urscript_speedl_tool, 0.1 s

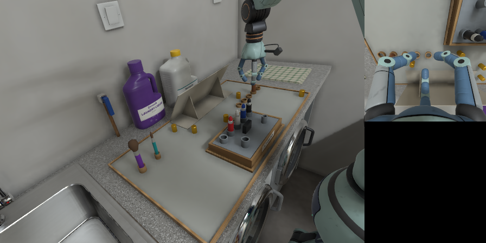R 244 328 753, 0 100 -2, -95 0 -33, 42, tips 0 -29 147, 25 15 146, -25 14 147. Base. Camera 475, -8 55 83, 99 15 0

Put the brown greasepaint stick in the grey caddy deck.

speedl(in_tool([-0.186, -0.157, 0.023, 0.00, 0.00, 0.00]), a=5)
rq_move(179)
set_thumb([0.000, 0.000, 0.000])
set_index([0.000, 0.000, 0.000])
set_middle([0.000, 0.000, 0.000])
set_base([0.000, 0.000, 0.00])
